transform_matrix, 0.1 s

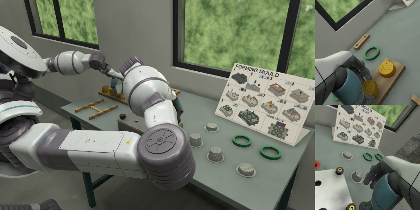R 615 -283 1014, 0 0 -100, 79 -61 0, 45, tips 21 25 153, 34 91 154, 9 91 154. L 739 286 909, 0 0 -100, -97 24 -1, 39, tips 21 -29 153, 34 -88 154, 9 -88 154. Base. Camera 37 -964 1511, 56 70 -44, 78 -63 -3
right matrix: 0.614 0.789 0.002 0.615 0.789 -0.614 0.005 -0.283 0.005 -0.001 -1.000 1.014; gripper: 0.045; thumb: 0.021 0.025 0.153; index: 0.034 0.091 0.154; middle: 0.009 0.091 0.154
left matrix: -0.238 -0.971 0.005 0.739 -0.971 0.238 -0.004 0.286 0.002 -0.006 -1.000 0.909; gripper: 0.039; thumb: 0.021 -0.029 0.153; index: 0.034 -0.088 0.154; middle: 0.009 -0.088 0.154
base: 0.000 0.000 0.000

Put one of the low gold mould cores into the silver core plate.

right matrix: 0.413 0.911 0.001 0.640 0.911 -0.413 0.005 -0.331 0.005 -0.001 -1.000 1.032; gripper: 0.059; thumb: 0.022 0.018 0.153; index: 0.034 0.098 0.154; middle: 0.009 0.098 0.154
left matrix: -0.238 -0.971 0.005 0.738 -0.971 0.238 -0.001 0.286 0.000 -0.005 -1.000 0.931; gripper: 0.024; thumb: 0.025 -0.064 0.142; index: 0.032 -0.069 0.149; middle: 0.009 -0.071 0.148
